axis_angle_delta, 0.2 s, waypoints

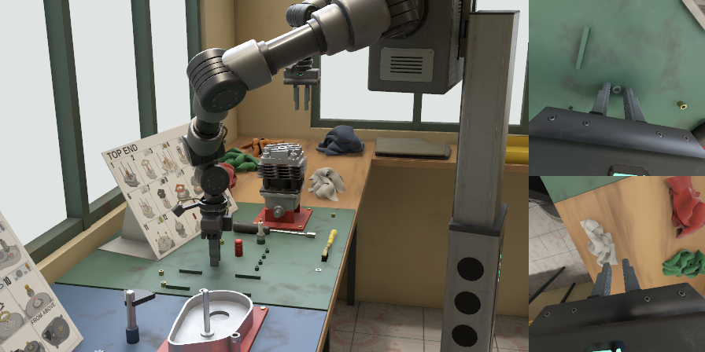R 489 -310 1088, 0 0 -100, 98 18 0, 20. L 453 339 818, -1 0 -100, 38 -92 0, 24. Base. Camera -261 1545 1435, 41 -87 -28, -90 -43 -1

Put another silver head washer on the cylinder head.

right position: 0.0 0.0 0.0
left position: 0.0 0.0 -0.1; rotation: 0.54 -0.84 0.00 0.5; gripper: 1.2
base: 0.0 0.0 0.0
